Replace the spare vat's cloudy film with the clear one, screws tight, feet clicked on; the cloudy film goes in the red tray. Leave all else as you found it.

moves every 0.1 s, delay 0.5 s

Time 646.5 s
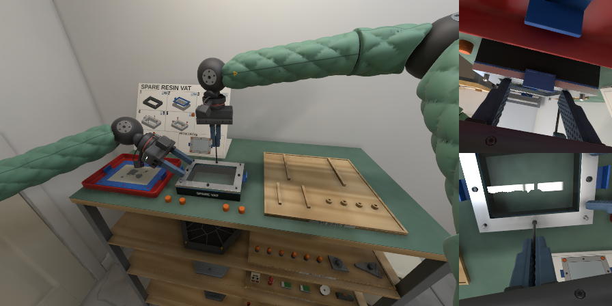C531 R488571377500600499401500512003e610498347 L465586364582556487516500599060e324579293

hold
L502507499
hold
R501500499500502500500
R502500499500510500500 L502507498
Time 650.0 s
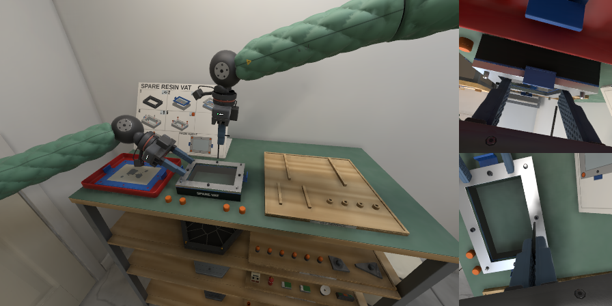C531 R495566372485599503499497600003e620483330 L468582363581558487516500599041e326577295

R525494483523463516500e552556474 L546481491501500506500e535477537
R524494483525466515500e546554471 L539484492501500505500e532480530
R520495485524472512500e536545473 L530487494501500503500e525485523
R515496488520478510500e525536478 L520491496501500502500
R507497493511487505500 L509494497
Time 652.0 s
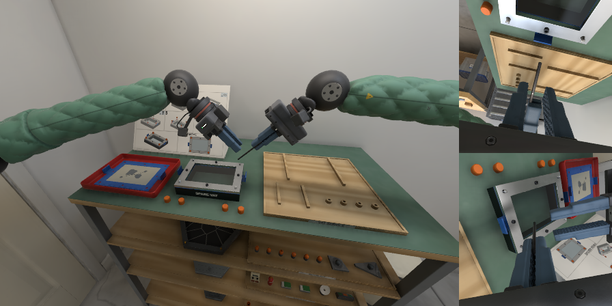C531 R517561356430571510430429511003e672532305 L507562356569572489516500599020e352553327

L503503498
L500500498
hold
L499499499500500500480
hold
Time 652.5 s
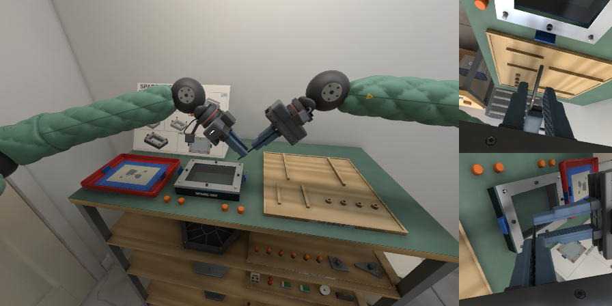C531 R517561356430571510430429511003e672532305 L512567355570571489515501599020e355555329

hold
hold
hold
hold
hold
hold
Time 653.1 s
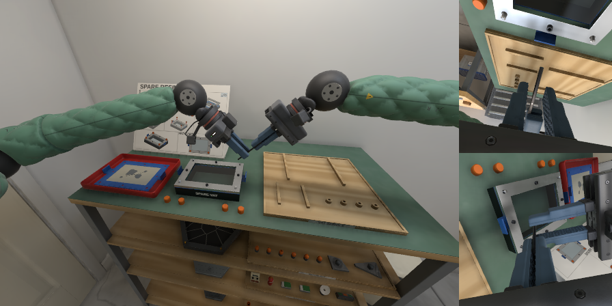C531 R517561356430571510430429511003e672532305 L513567355570571489515501599006e355555330

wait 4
R499498499500500500517
hold
hold
hold
R506492498
R517481496
R531478494500500495510
R544484492498500485500e509496482
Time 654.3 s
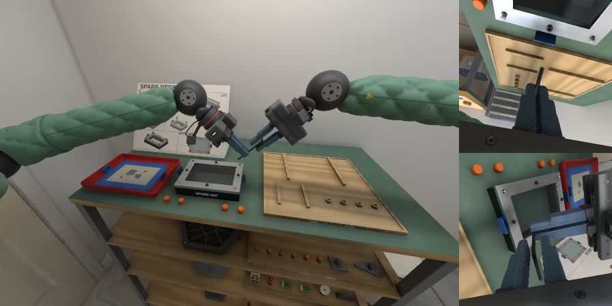C531 R517561356430571510430429511020e672532306 L513567355570571489515501599003e355555330

R552492491497500478500e506494485 L505502496501500504500
R555499490497500476500e506498487 L517508490502500512500e526476517
R559504490496500476500e506501488 L528513484503500518500e543461524
R559504490496500476500e504499490 L533513482504501521500
R558503490497500475500e503500492 L533514481504501522500
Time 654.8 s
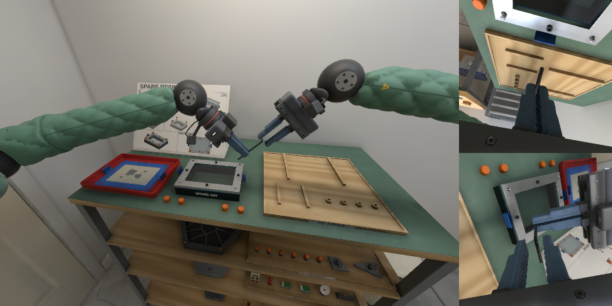C531 R527555355434575510426433512028e677533297 L513567355570571489515501599003e355555330

R554501490497500476500e502500494 L532513481504500522500
R545501491497500480500 L529516482504500522500
R536500493497500483500 L527521482504501522500
R523500495498500489500 L520525487504501520500
R509499498 L511529492504500519500
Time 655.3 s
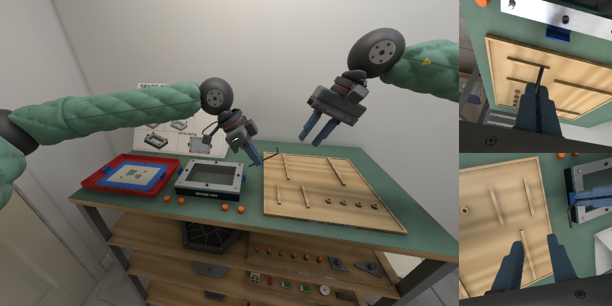C531 R559555350471596504405471515030e681533288 L525573348547588492516501599003e378535341

R501498499500500498500 L504528495503500514500e540493506
L500522497e520502504
L499513499500500501500
hold
R499499498
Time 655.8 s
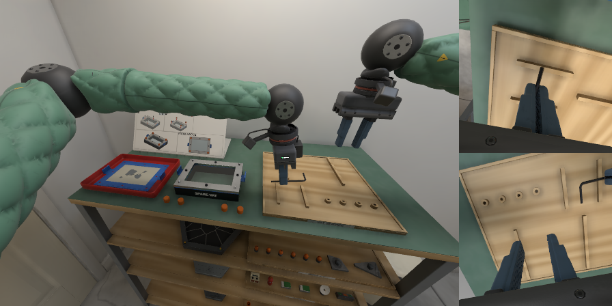C531 R578556347499600500401499515030e682535286 L539585341509600498517500599003e411519349

hold
hold
hold
hold
R498498499
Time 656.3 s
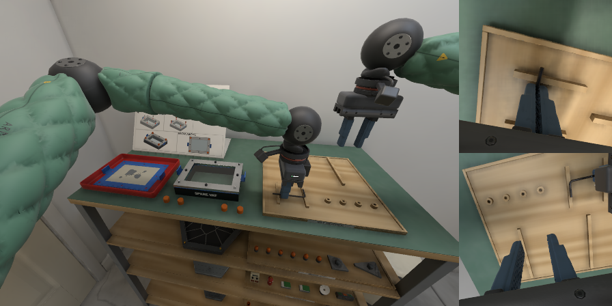C531 R578556347500600500401500515030e682534286 L540594340500600500517500599003e416519349

R498498499
R498499499
L499499498
hold
R499498499 L499498499500500500517
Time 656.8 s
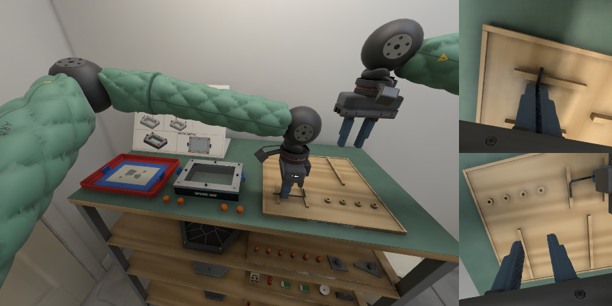C531 R578556347500600500401500515030e682534286 L540594340500600500517500599003e415519349

hold
hold
L499499499
L499498499
L499493499
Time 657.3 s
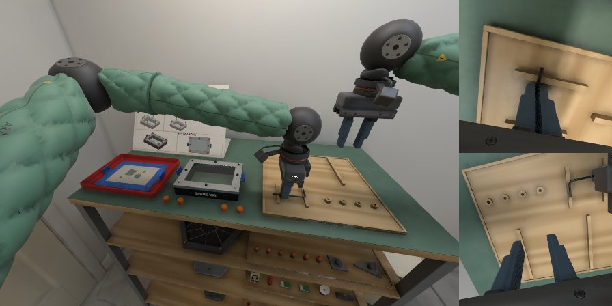C531 R578556347500600500401500515030e682534286 L540594340500600500517500599003e415519349

L498485499500498500510
L488472498500488500500
R496499498 L475464498500476500500
R482503494 L457472497501469500500e461476481
R466509490 L442485497500466500500e447481477
